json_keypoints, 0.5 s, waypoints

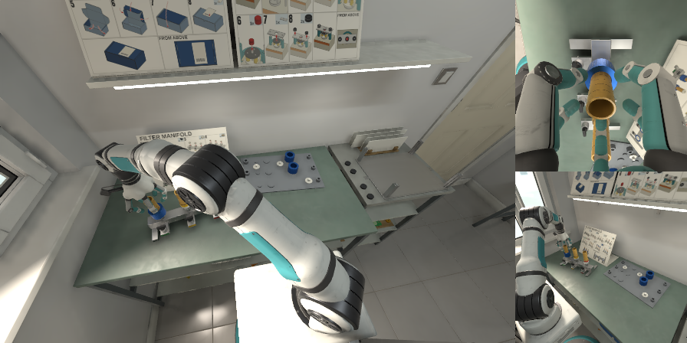R 479 522 178, 0 0 -100, 73 -69 0, 66, tips 0 -41 147, 39 -13 147, 24 33 147, -24 33 146, -39 -13 146. Base. Camera 19 176 816, 65 -12 -75, -18 -98 0
{"arm": {"points": [479.0, 522.3, 298.2, 448.1, 551.9, 178.1, 510.6, 493.0, 178.2], "thumb": [0.0, -41.4, 146.5], "index": [39.3, -12.9, 146.6], "middle": [24.3, 32.8, 146.7], "ring": [-23.8, 32.9, 146.5], "little": [-38.6, -12.6, 146.1]}, "base": [0.0, 0.0, 0.000]}

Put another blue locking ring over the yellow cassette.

{"arm": {"points": [488.0, 493.7, 357.4, 454.9, 523.9, 237.4, 521.6, 463.7, 237.5], "thumb": [0.0, -43.3, 146.5], "index": [41.3, -12.9, 146.6], "middle": [25.3, 34.9, 146.7], "ring": [-24.4, 34.0, 146.5], "little": [-40.6, -13.7, 146.1]}}
